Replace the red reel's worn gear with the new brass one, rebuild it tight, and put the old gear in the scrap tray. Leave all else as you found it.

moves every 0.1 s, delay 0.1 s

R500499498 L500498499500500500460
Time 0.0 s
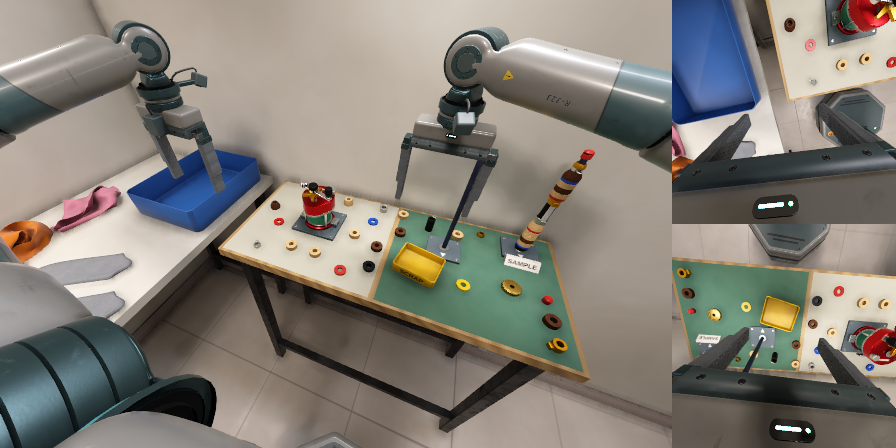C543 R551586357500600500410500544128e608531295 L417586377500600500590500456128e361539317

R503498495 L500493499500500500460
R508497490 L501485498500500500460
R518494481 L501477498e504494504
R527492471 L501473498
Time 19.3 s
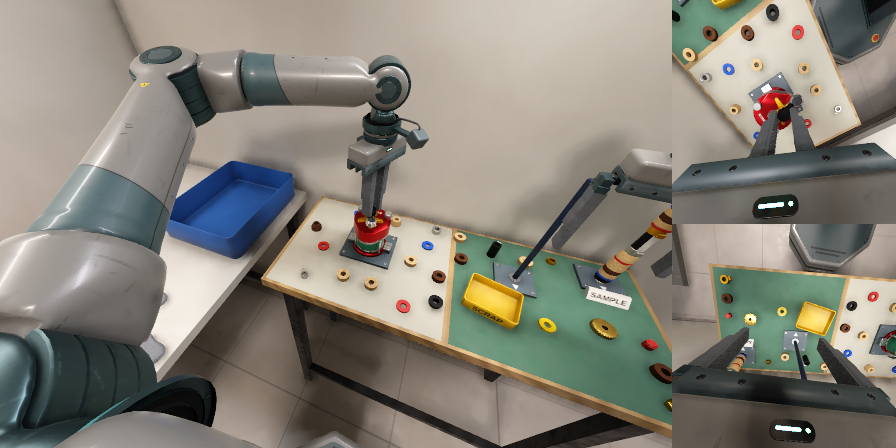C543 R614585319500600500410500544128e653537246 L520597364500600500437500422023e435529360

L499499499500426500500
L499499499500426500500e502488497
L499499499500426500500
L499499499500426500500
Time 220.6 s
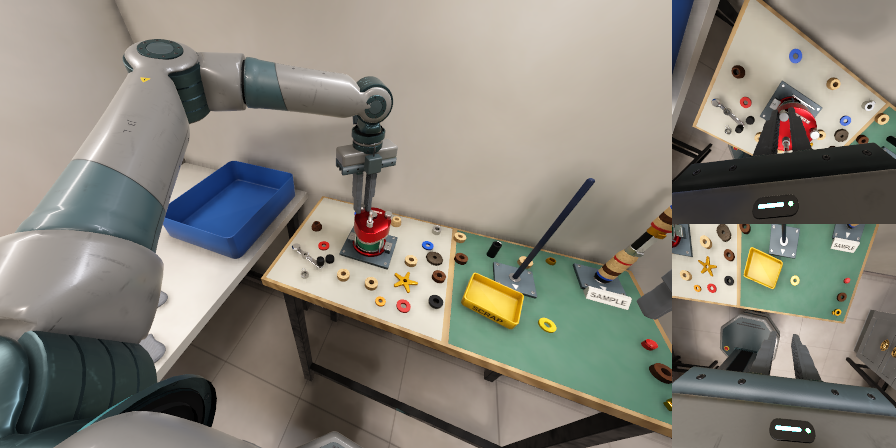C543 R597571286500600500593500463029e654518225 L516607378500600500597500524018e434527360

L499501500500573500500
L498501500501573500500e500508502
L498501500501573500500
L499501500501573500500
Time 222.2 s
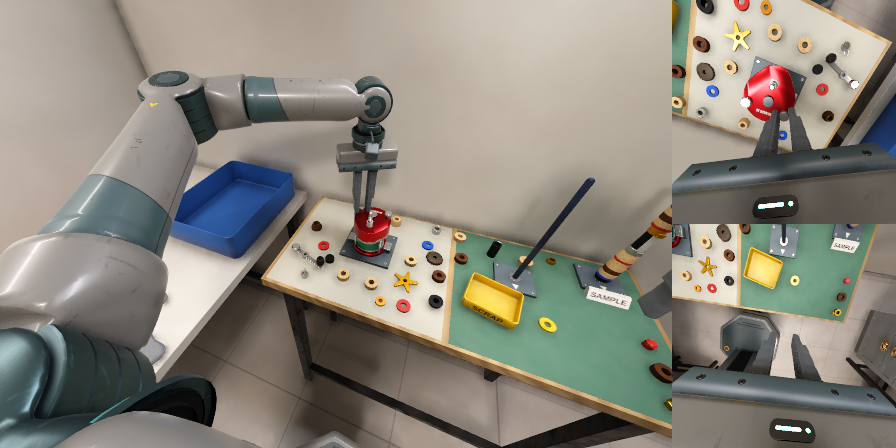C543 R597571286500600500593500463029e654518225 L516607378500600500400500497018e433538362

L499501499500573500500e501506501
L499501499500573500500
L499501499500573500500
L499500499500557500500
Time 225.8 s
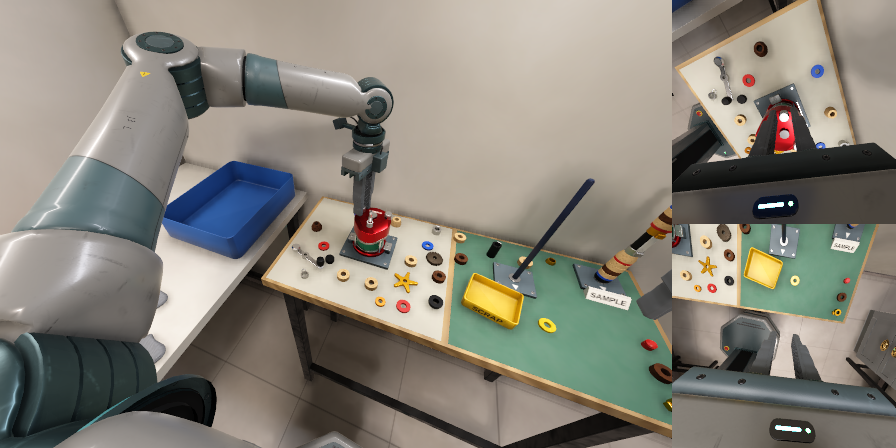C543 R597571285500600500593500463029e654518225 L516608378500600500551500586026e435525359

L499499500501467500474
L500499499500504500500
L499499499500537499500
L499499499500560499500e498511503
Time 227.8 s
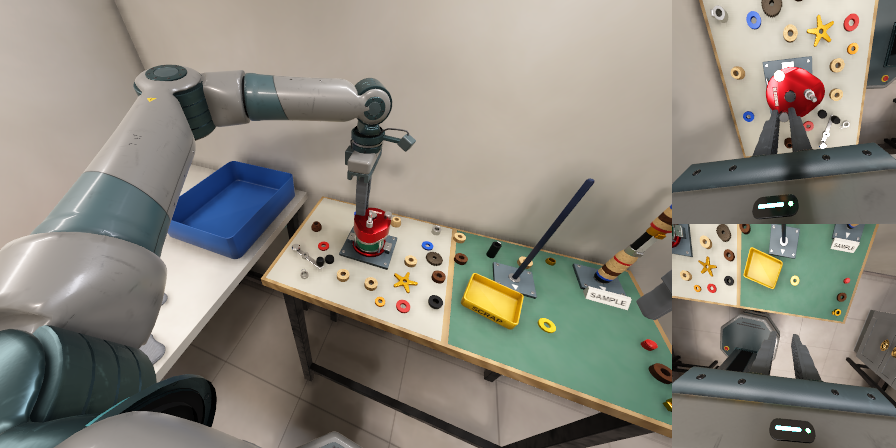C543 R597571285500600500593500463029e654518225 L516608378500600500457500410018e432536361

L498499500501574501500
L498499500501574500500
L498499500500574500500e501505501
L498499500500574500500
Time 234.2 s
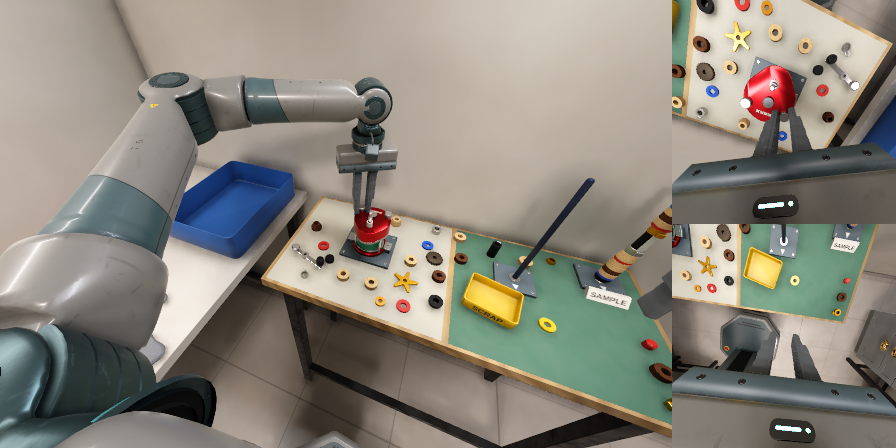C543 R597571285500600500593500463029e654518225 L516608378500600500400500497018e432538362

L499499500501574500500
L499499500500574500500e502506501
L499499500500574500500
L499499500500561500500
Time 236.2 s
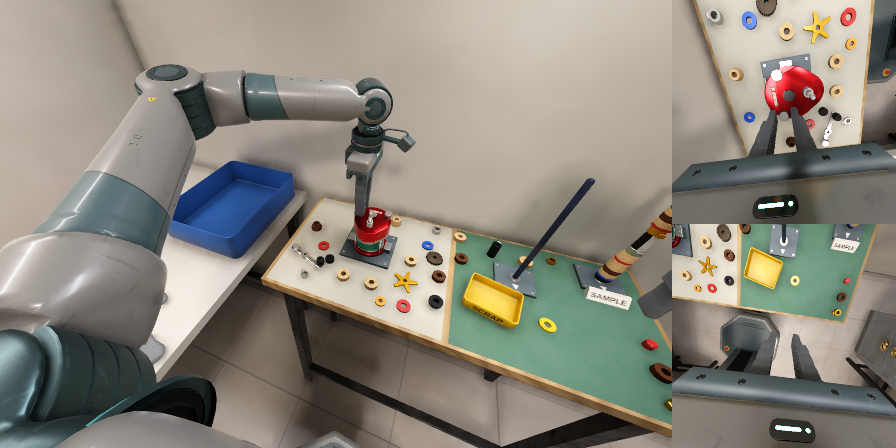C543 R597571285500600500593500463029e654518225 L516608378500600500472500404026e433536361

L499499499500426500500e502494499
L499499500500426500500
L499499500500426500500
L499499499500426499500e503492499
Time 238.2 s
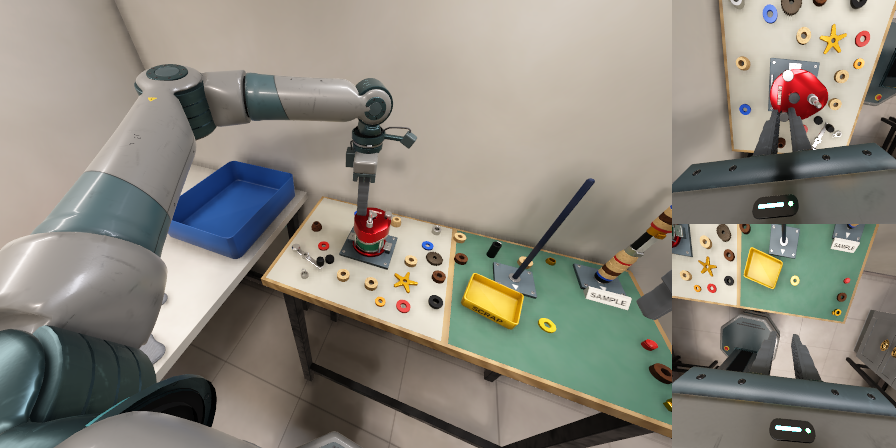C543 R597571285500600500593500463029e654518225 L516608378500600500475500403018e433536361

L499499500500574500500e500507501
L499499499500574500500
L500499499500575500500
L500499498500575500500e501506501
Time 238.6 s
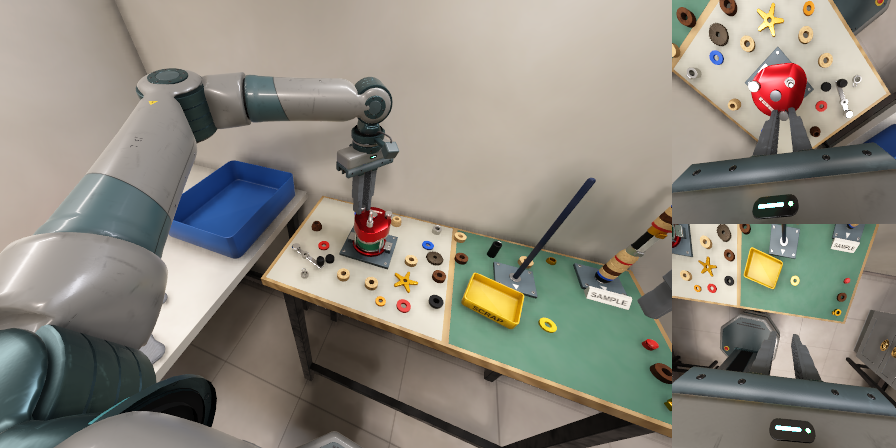C543 R597571285500600500593500463029e654518225 L516608379500600500411500454018e433537361

L499500498500575500500
L499500499500575500500
L499500499500575500500e501506501
L499500500500575500500
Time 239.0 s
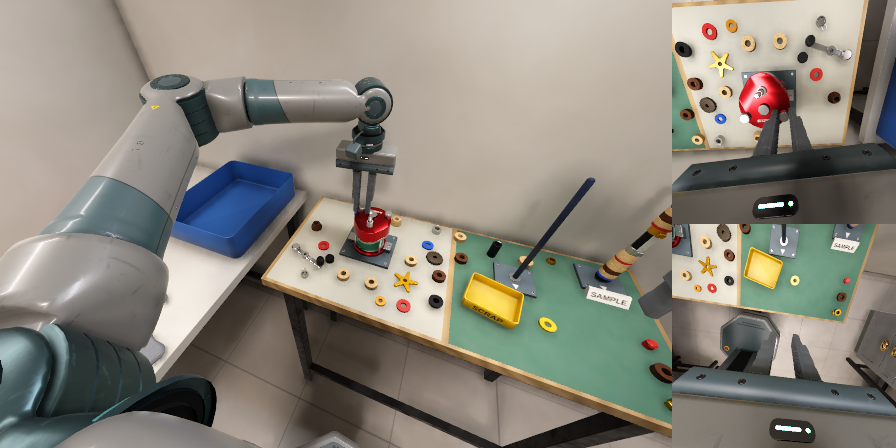C543 R597571285500600500593500463029e654518225 L516608378500600500407500538018e433539362

L499500499500574500500
L499500499500562500500
L499499499500539500500
L499499500500518500500e500500500
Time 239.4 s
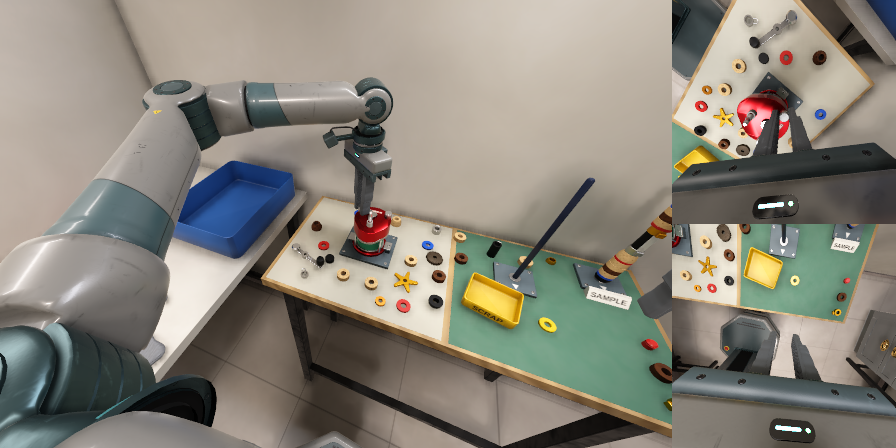C543 R597571285500600500593500463029e654518225 L516608378500600500462500592018e433541362

hold
hold
hold
L499499500500500500510
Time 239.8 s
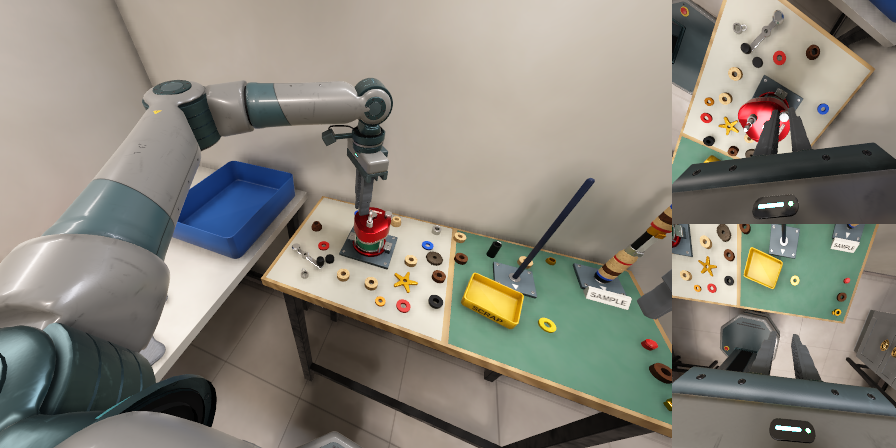C543 R597571286500600500593500463029e654518225 L516608378500600500470500595017e433541362

hold
hold
hold
L500498498
L500491498
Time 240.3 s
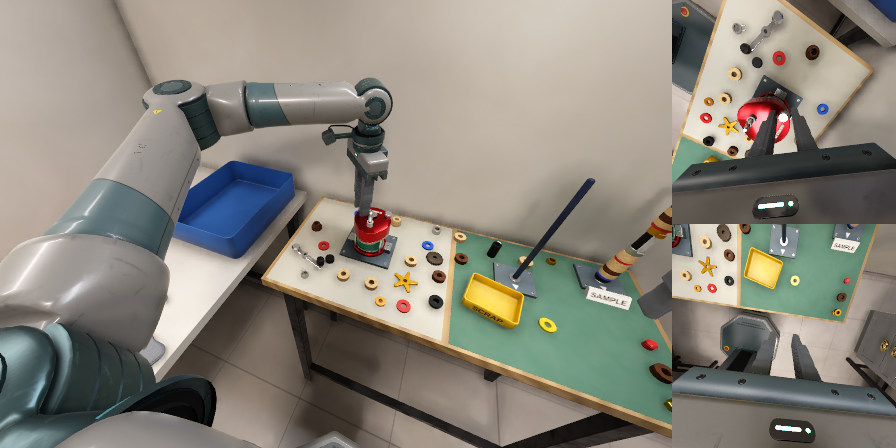C543 R597571285500600500593500463029e654518225 L516608379500600500470500595027e433541362

L500484499501496500500
L501479499501477500500
L503481497500456500500e506488499
L508485495500439499500e509487499
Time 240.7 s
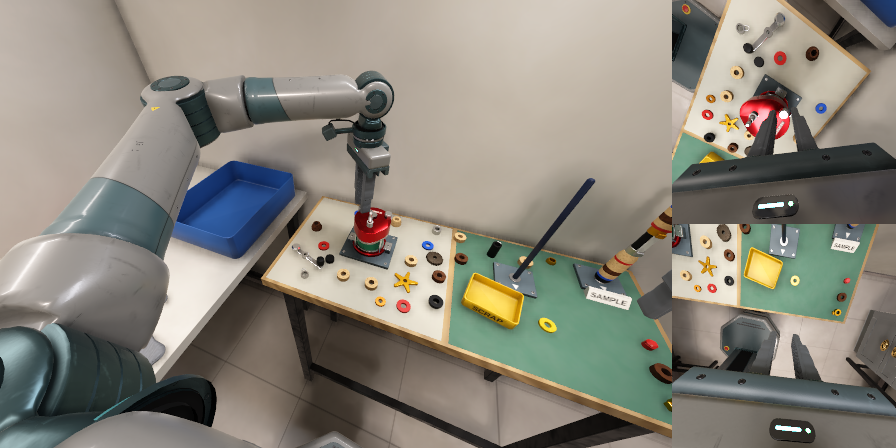C543 R597571285500600500593500463029e654518225 L516604378500600500464499593027e433539362

L512490494500433499500e512486499
L516494493500431500500
L518495492500430500500
L520497491500430500500
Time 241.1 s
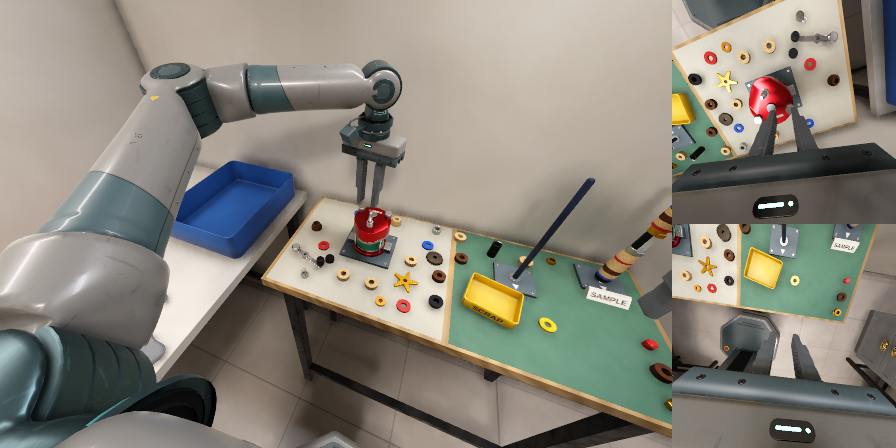C543 R597571285500600500593500463029e654518225 L520600377500600500411500546027e436535362

L520498491500429500500e522492500
L520498491500430500500e521489499
L519498491500430500500e520488498
L516501492501430500500e517490498
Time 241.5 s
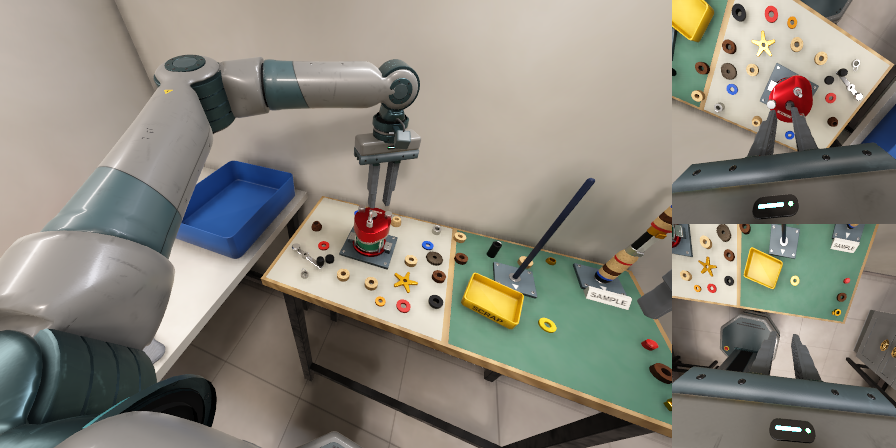C543 R597571285500600500593500463029e654518225 L527600374500600500406500466027e443532361

L513505493500432499500e515494499
L508512495500440499500
L504517497500452499500
L501520499500470500500
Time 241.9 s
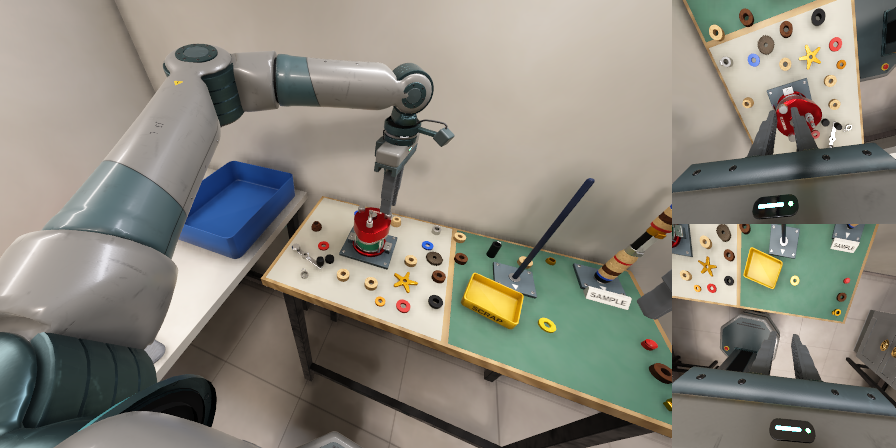C543 R597571285500600500593500463029e654518225 L532601372500600500457500410027e447529361

L500518500500485500500
L500512499
L499506499500499500473
hold
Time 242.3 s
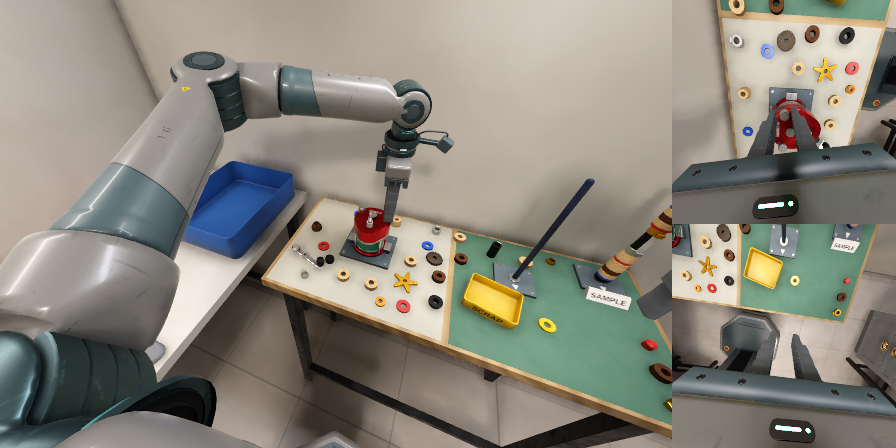C543 R597571285500600500593500463029e654518225 L532608372500600500482500402027e448532362

hold
hold
L499499499500504500500
L499499499500524500500
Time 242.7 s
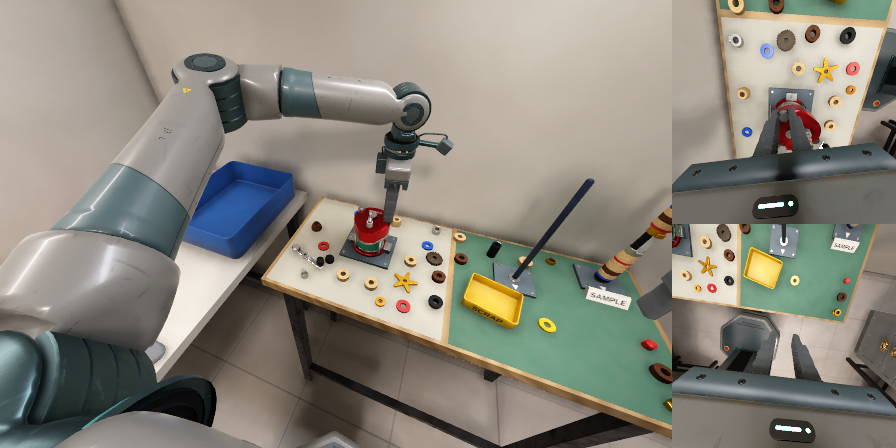C543 R597571285500600500593500463029e654518225 L532608372500600500482500402017e448532362

L499499499500547500500e501505501
L499499500500565500500
L499499499500572500500
L499499499500574500500e502510502
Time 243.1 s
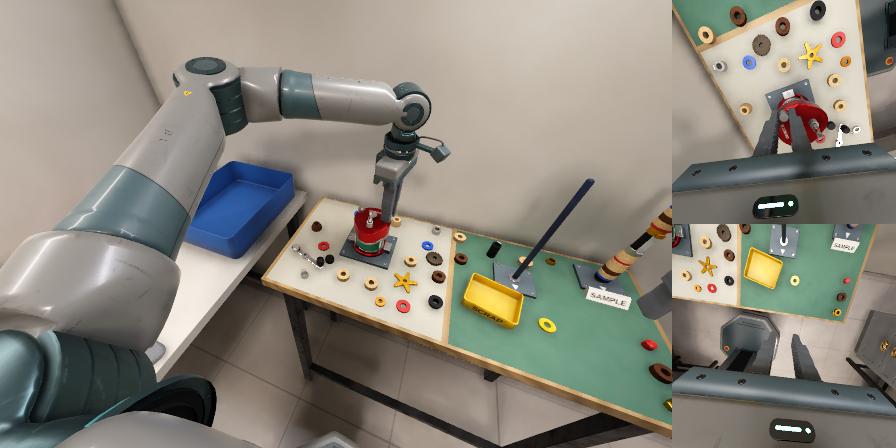C543 R597571285500600500593500463029e654518225 L532608372500600500436500423018e448533362

L499499499500575500500
L499499499500575500500e501507501
L499499499500575500500
L499500499500575500500e501507501
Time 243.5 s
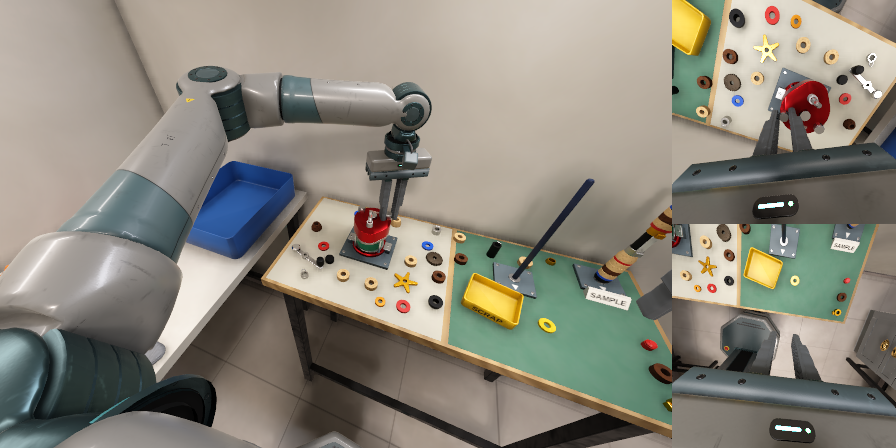C543 R597571285500600500593500463029e654518225 L532608372500600500400500497018e448536362

L499500500500574500500
L499500500500574500500
L499500500500575500500e501508501
L499499500500564500500
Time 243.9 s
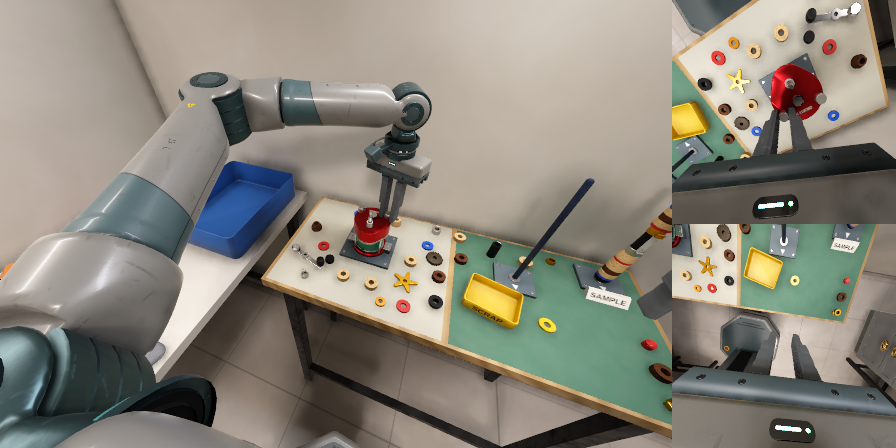C543 R597571285500600500593500463029e654518225 L532608372500600500432500574018e448539363

L498499499500542500500
hold
hold
hold
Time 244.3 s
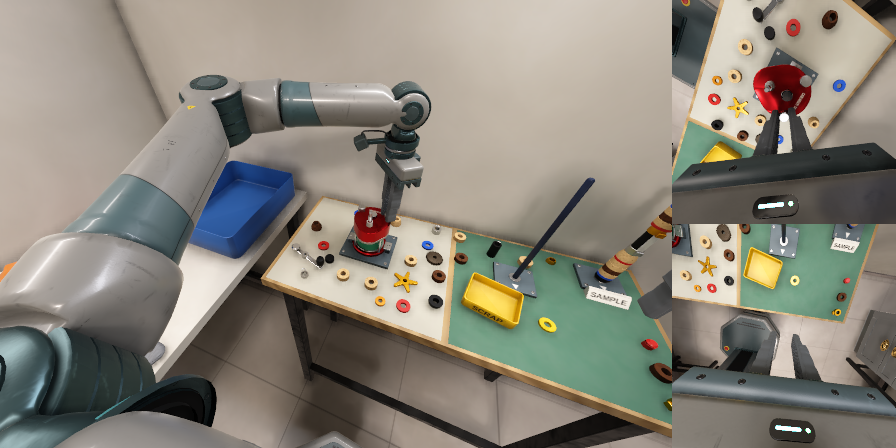C543 R597571285500600500593500463029e654518225 L532608372500600500473500596018e447540363

hold
L499499500500500500510
hold
hold
hold
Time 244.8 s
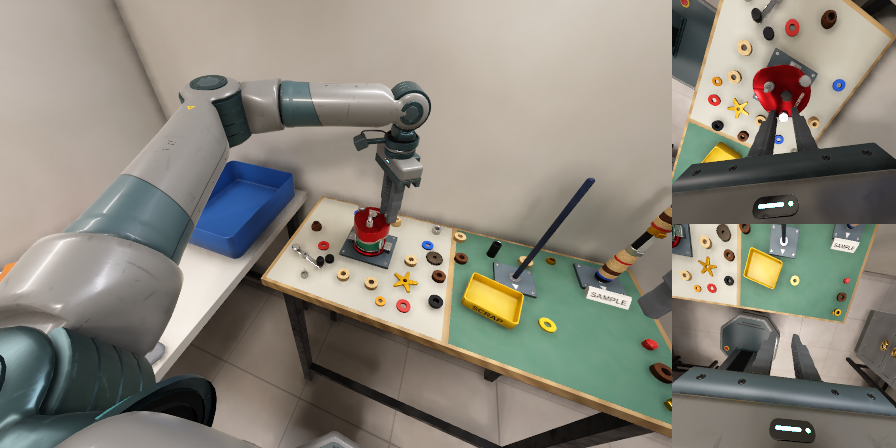C543 R597571285500600500593500463029e654518225 L532608372500600500473500596028e447540363

L499495499
L499487499500499500500
L501478496500491500500
L505474489500476500500e507482497
L510479479500463500506
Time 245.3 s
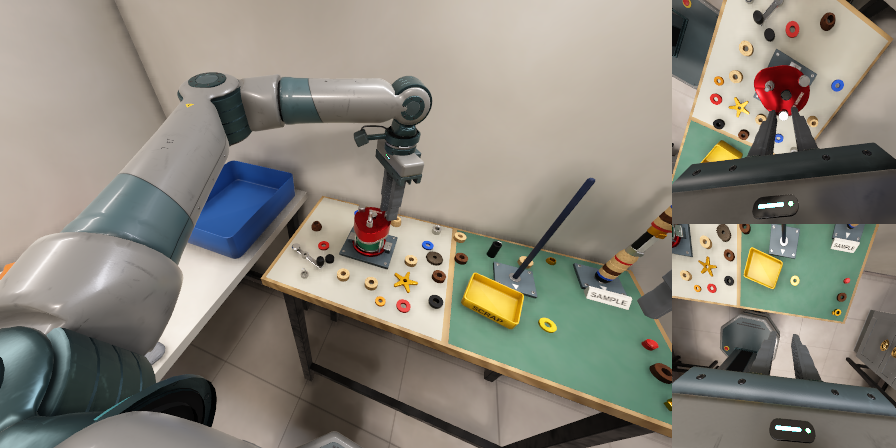C543 R597571285500600500593500463029e654518225 L532605372500600500471500596028e448538363

L516494468500456500500
L519509460500454500500
L521520453500451500500e524501499
L516524450500449500500e521497498
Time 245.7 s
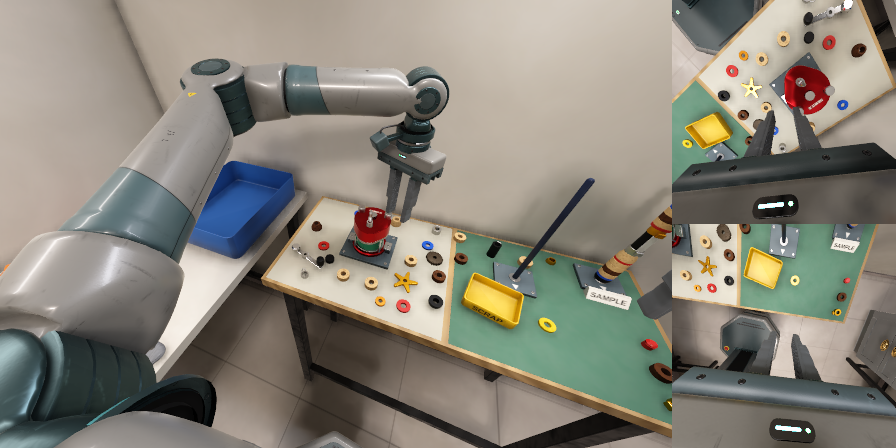C543 R597571285500600500593500463029e654518225 L537601363500600500432500573034e452534362

L506526449500447500500e516492497
L494526450500446499500
L480526452500445499500
L469526454500445499500
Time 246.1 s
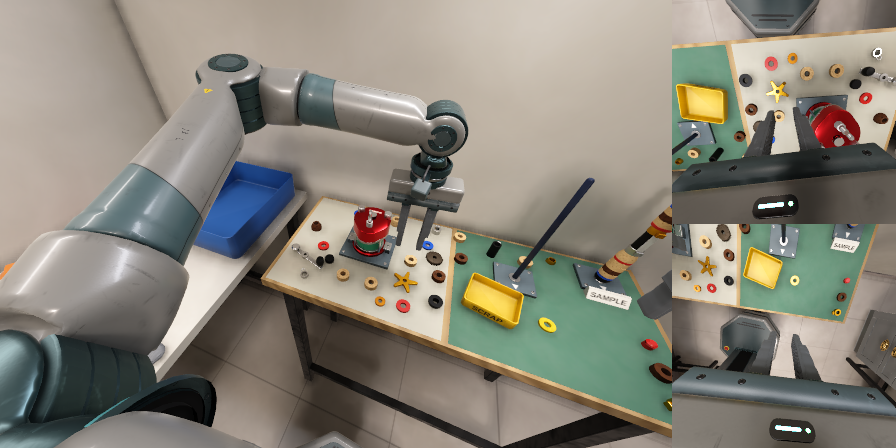C543 R597571285500600500593500463029e654518225 L540610347500600501402499522034e457532361

L462526458499447500500e483503502
L461525462499451500500e483505502
L470524472499459500500
L480522482499468500500
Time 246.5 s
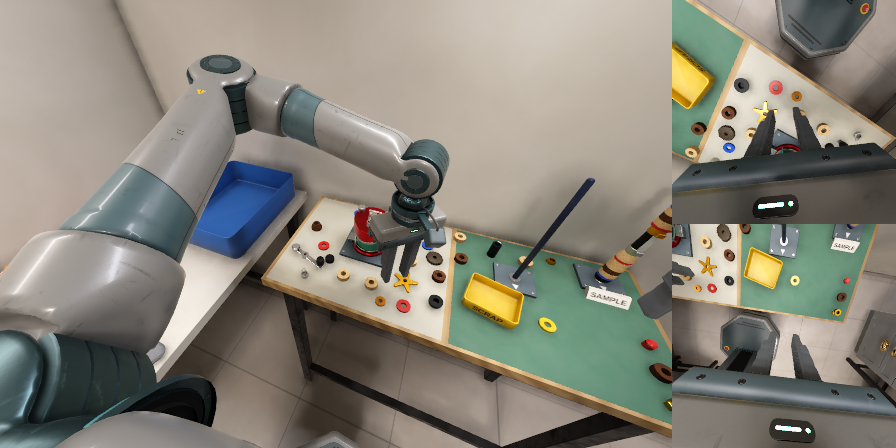C543 R597571285500600500593500463029e654518225 L530619332500600501408500462034e453533362

L490516491499480500500
hold
hold
hold
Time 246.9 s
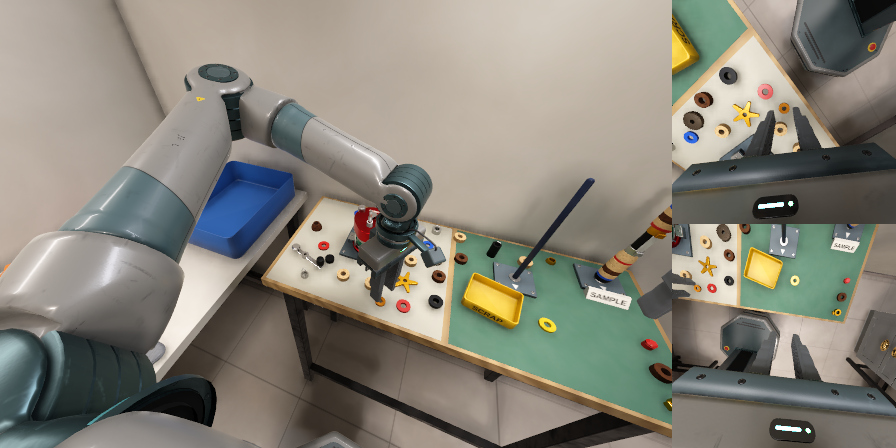C543 R597571286500600500593500463029e654518225 L525625328500600500422500437034e451536362

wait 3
L499499500
hold
L499498500
hold
hold
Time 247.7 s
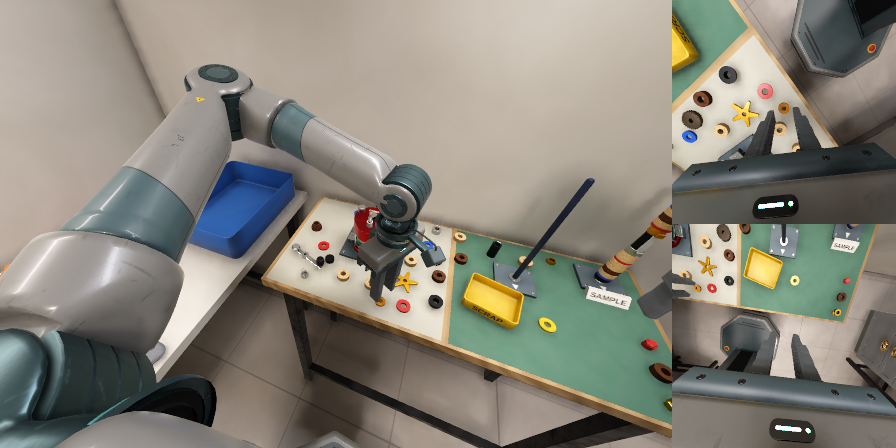C543 R597571286500600500593500463029e654518225 L525625328500600500423500437034e451536363

hold
L500507500
L500514499
L500521499
L499523499
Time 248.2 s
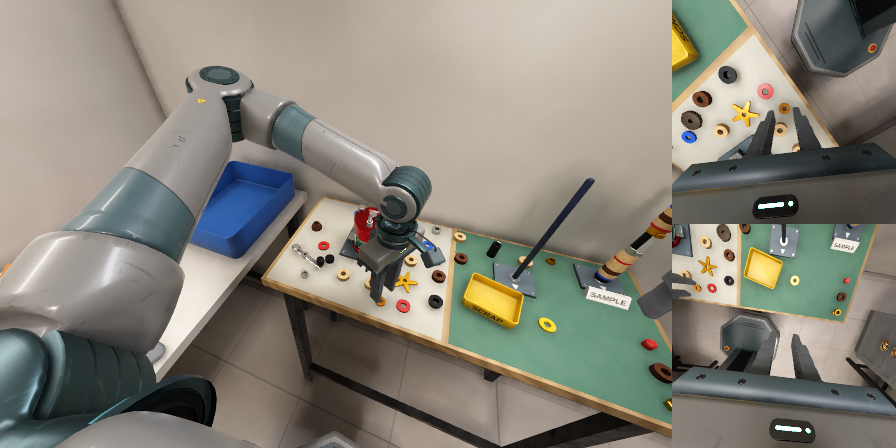C543 R597571286500600500593500463029e654518225 L525627328500600500423500437034e451537363

L499521499
L499516499
L499509499
hold
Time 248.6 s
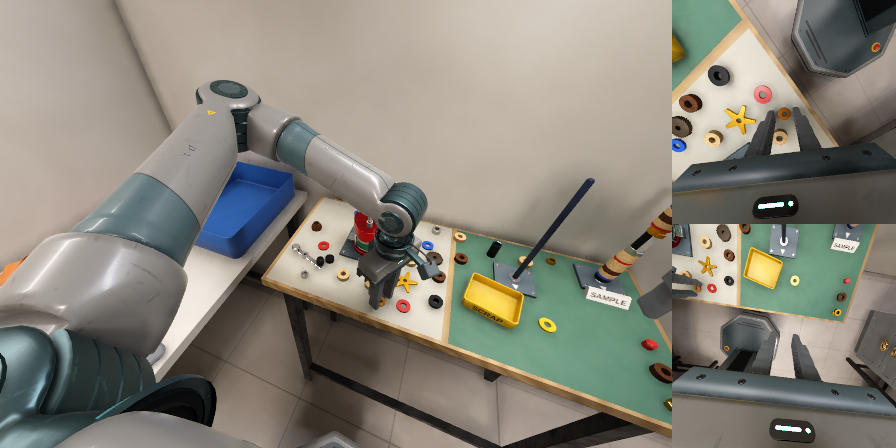C543 R597571286500600500593500463029e654518225 L525634328500600500423500437034e452542363

hold
hold
L499499499500500500466
hold
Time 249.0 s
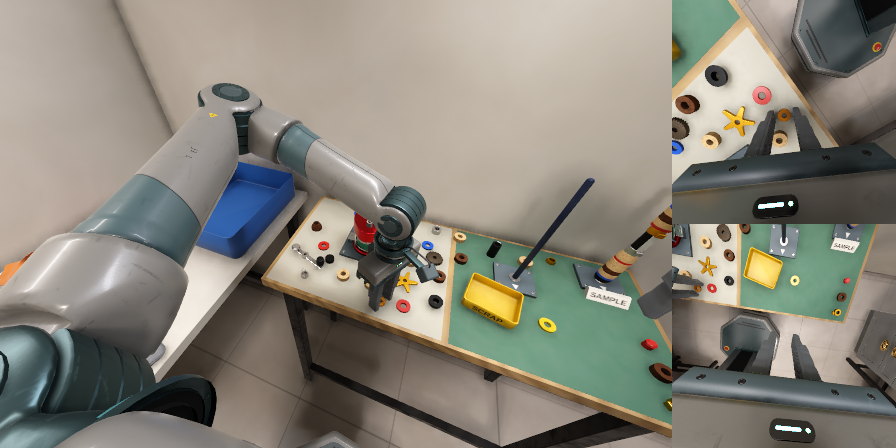C543 R597571286500600500593500463029e654518225 L525635328500600500423500437034e452543363

hold
hold
L499496500
L499491500
L499485500
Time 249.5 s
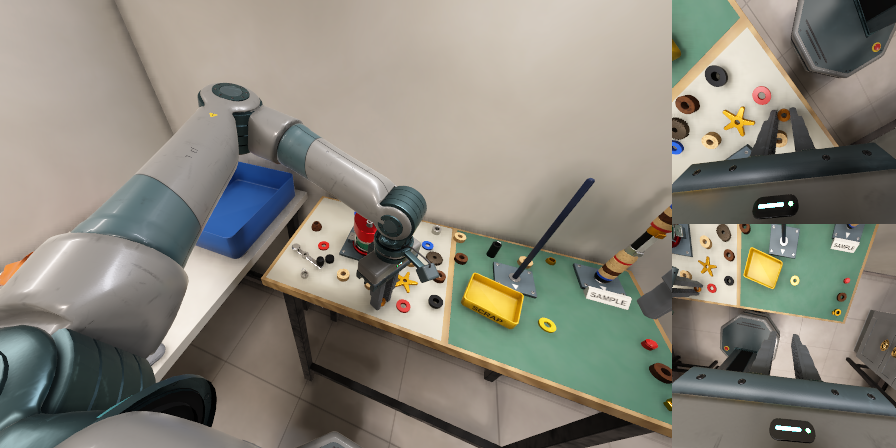C543 R597571286500600500593500463029e654518225 L525635328500600500423500437023e452543363

L499482499
L499484499
Le500492499
hold
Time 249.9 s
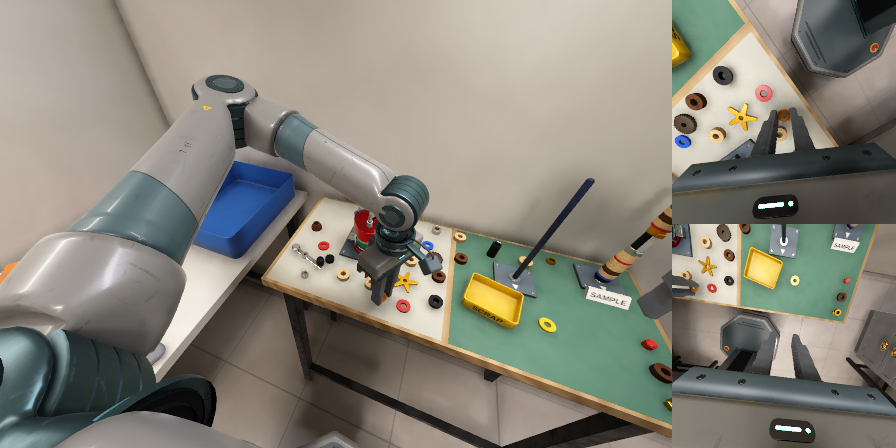C543 R597571286500600500593500463029e654518225 L525630328500600500423500437023e451540363

hold
hold
L499488500
L499475502
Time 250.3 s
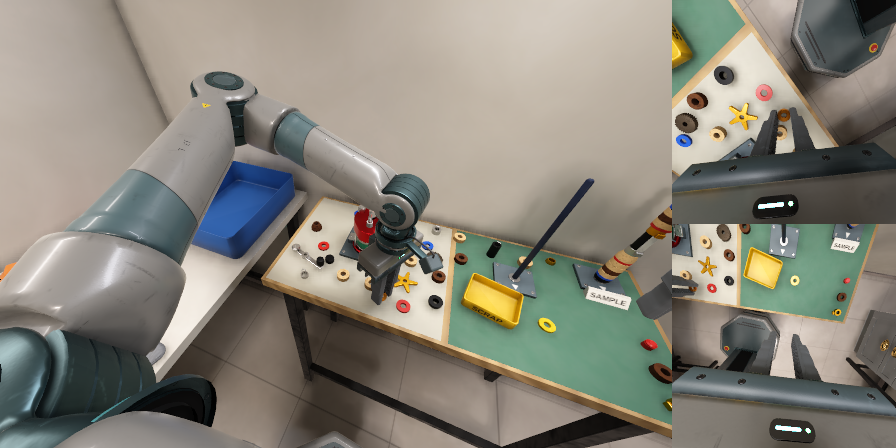C543 R597571286500600500593500463029e654518225 L525629328500600500423500437023e452539363

L498457508
L497446517
L495442530
L493445541e473474493
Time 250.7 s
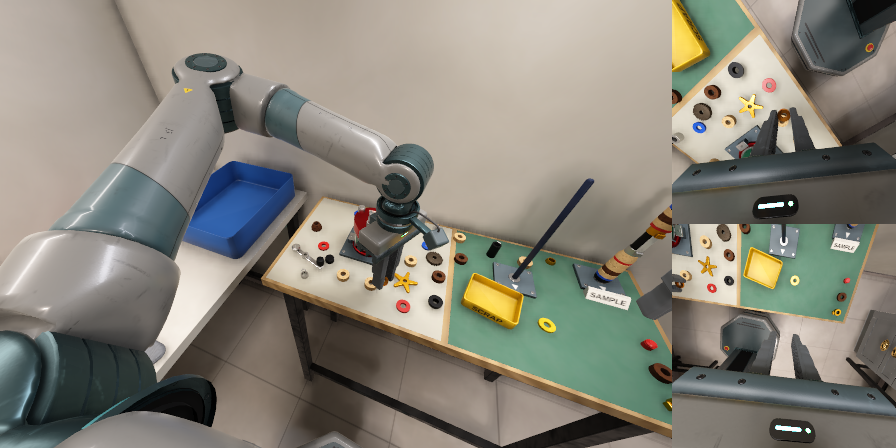C543 R597571286500600500593500463029e654518225 L525616331500600500423500437023e448532362

L492451551e474479493
L491457556
L491462557
L491466555
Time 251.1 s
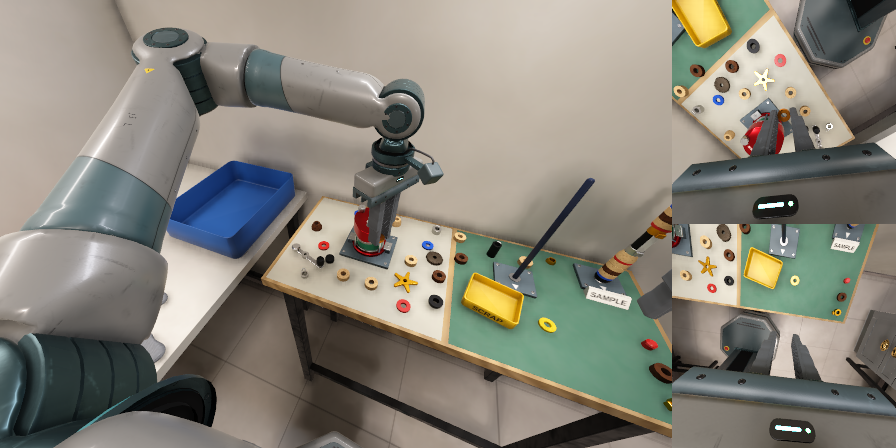C543 R597571286500600500593500463029e654518225 L522599348500600499423499437023e439524359

L492477545
L494489534
L496503520
L498511509
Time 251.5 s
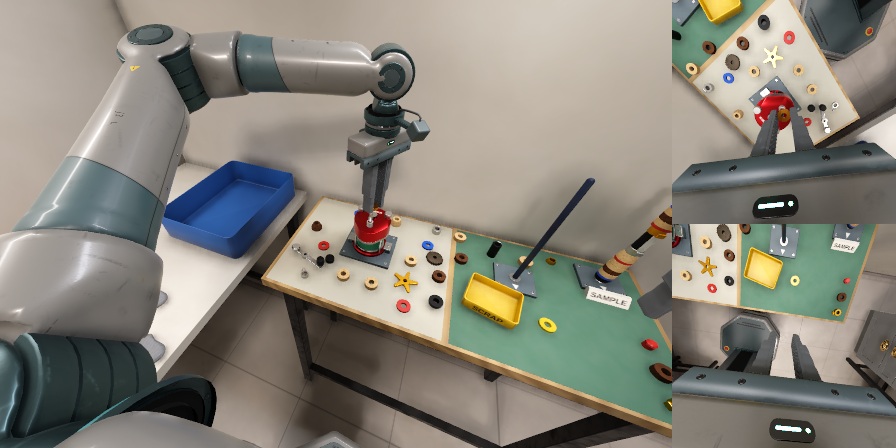C543 R597571286500600500593500463029e654518225 L520592363500600499423499437023e435523359

L499511502
hold
hold
hold
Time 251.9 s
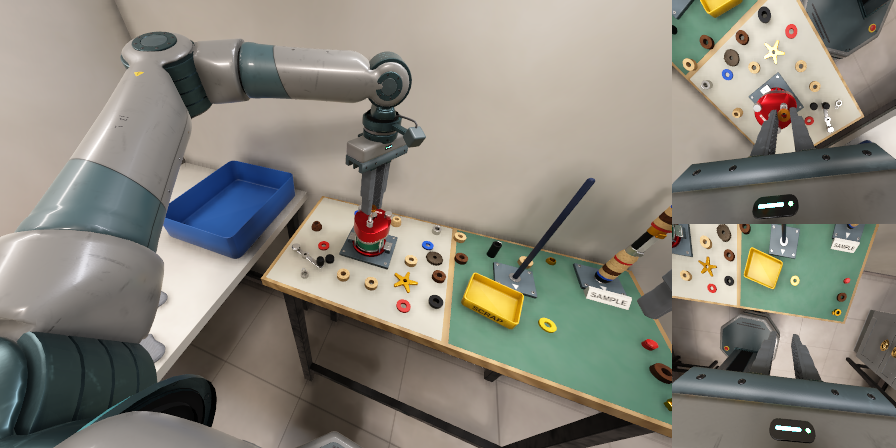C543 R597571285500600500593500463029e654518225 L520595364500600500423500437023e435525359

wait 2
L500502499e502499500
L500505499
L500508499
L499509499501500499500
L498509499502500497500
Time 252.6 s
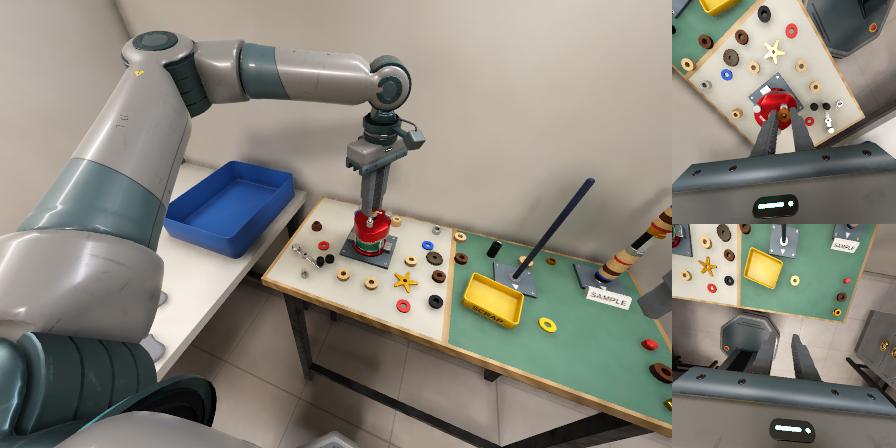C543 R597571285500600500593500463029e654518225 L520597364500600500423500437023e435525359

L497507499504500496500
L498506498503500496500
L499505499
L500504500
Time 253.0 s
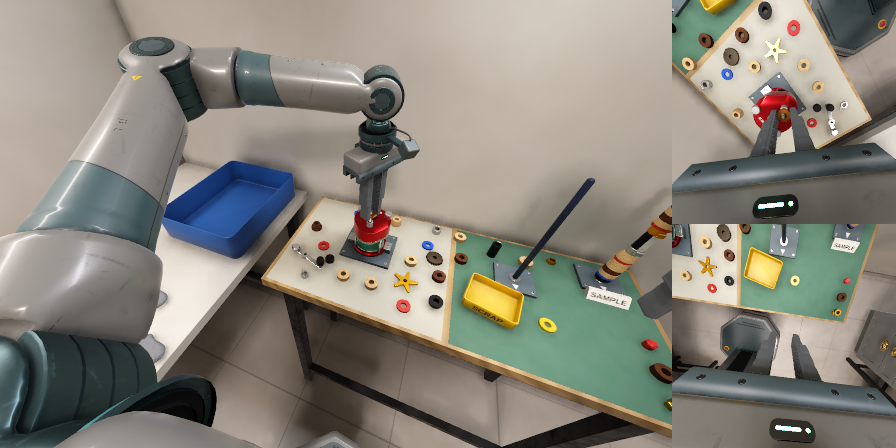C543 R597571285500600500593500463029e654518225 L520600364503600503423505437023e433527359

L501502501
L502501502
L503502502
L502501501499500501500
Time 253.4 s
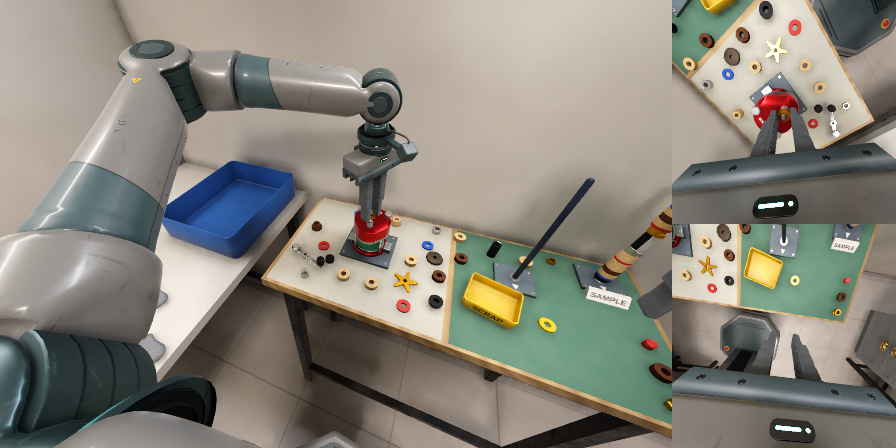C543 R597571286500600500593500463029e654518225 L520601365504600503423505437023e433528360

L501501501499500502500
L500502500498500503500
L499503499
hold
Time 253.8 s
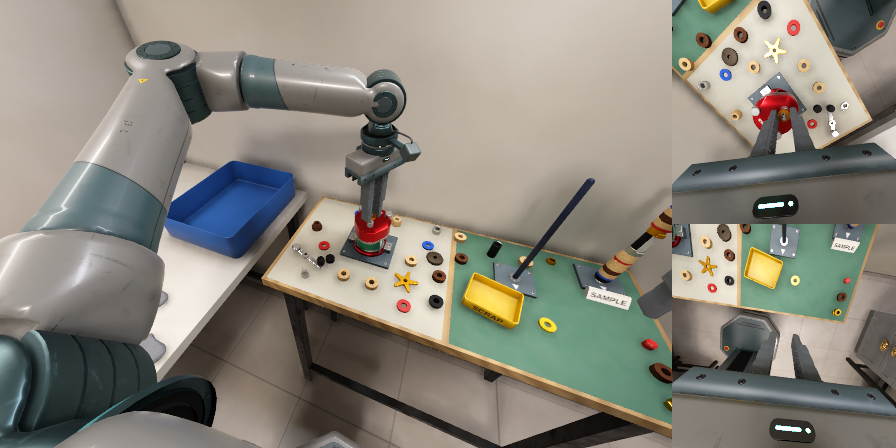C543 R597571286500600500593500463029e655518225 L520602365501600501423502437023e435528360

L499500499500500500500
hold
hold
hold
hold
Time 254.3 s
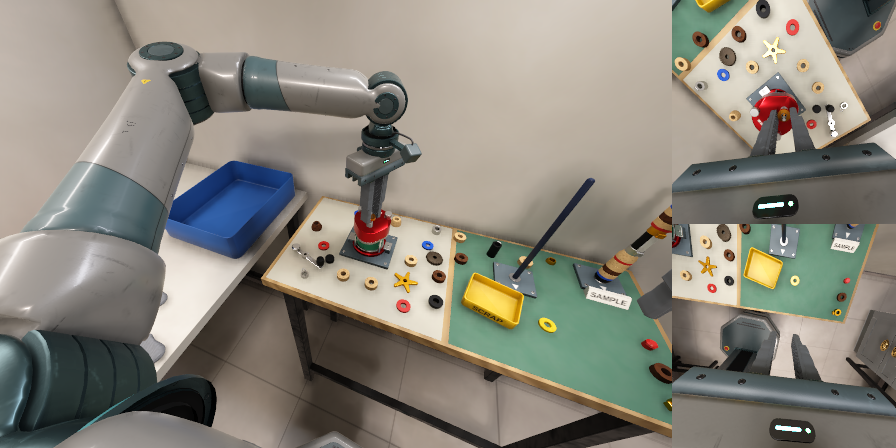C543 R597571285500600500593500463029e654518225 L520602364500600500423500437023e435528360

L499501499502500498500
L498503498504500496500
L498505498
L498505498502500497500
L499504499
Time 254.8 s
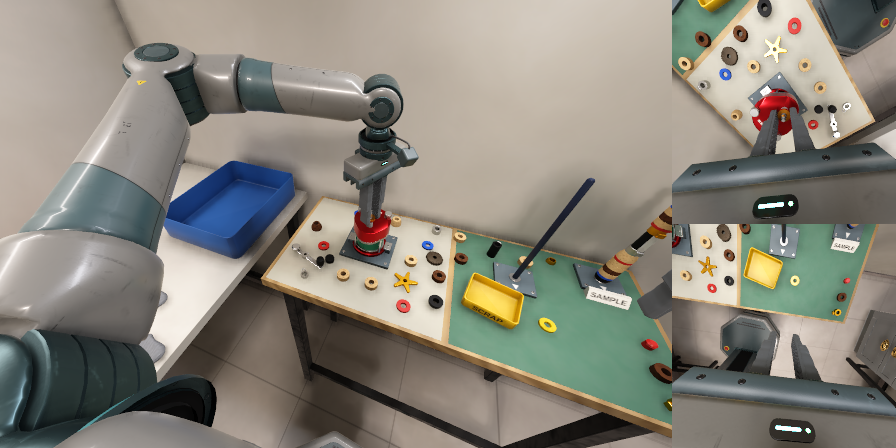C543 R597571285500600500593500463029e654518225 L520603364504600504423505437023e433529360

L500502500
L501501501
L502500501
L501501500499500502500
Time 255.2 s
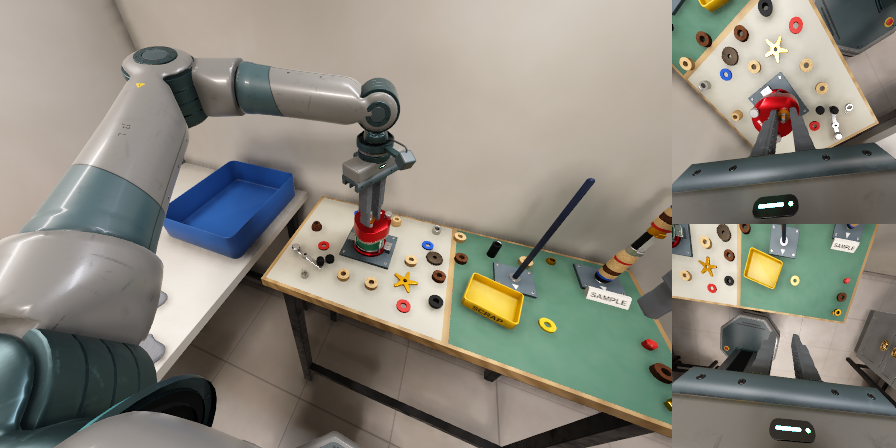C543 R597571285500600500593500463029e654518225 L520604364504600503423506437023e432530360

L499501499497500504500
L499501499497500504500
hold
hold
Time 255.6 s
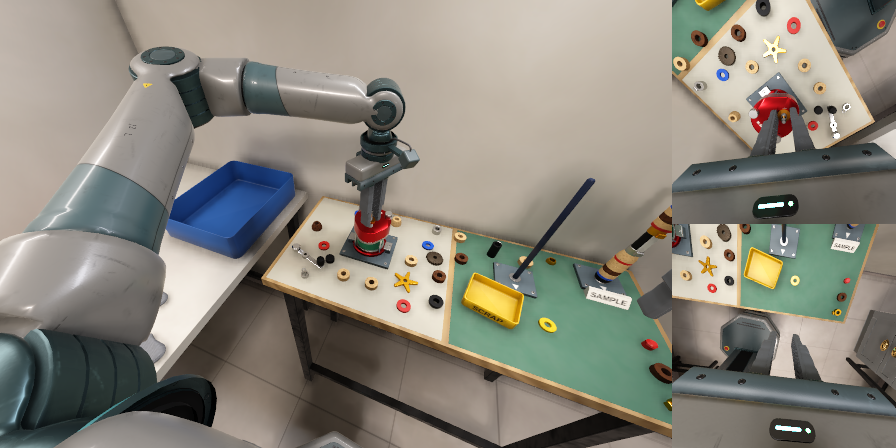C543 R597571286500600500593500463029e654518225 L520605364501600501423501437023e435530360

hold
L499499499500500500511
hold
hold
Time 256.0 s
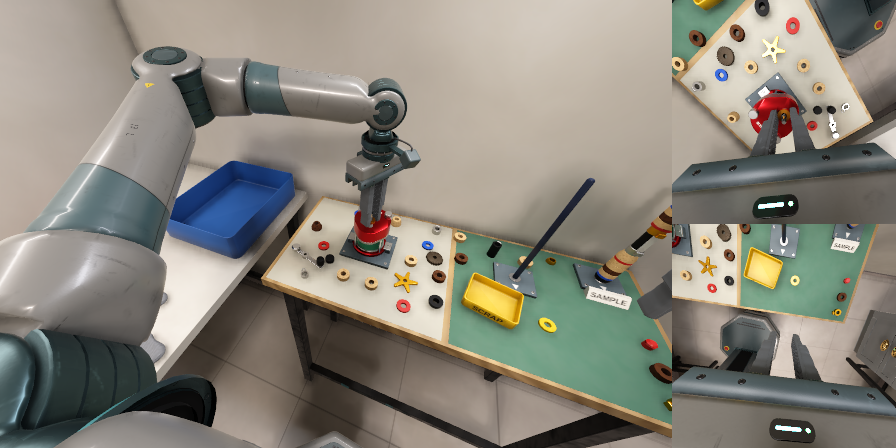C543 R597571285500600500593500463029e654518225 L520605364500600500423500437031e435530360

hold
L499495499e502495499
L499486499
L500475499500497500500
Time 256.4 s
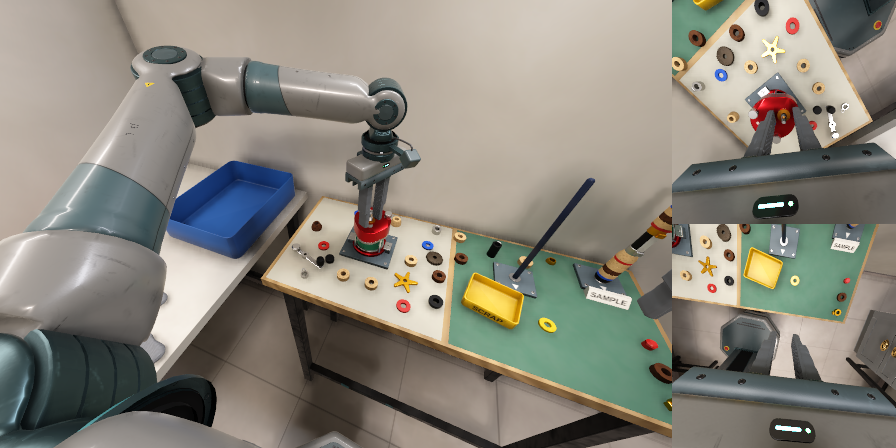C543 R597571285500600500593500463029e654518225 L520604364500600500423500437034e435529360

L500467499500492500500
L504471495500480500500
L509482488500466500500e511483496
L516497480500453500538e519479495
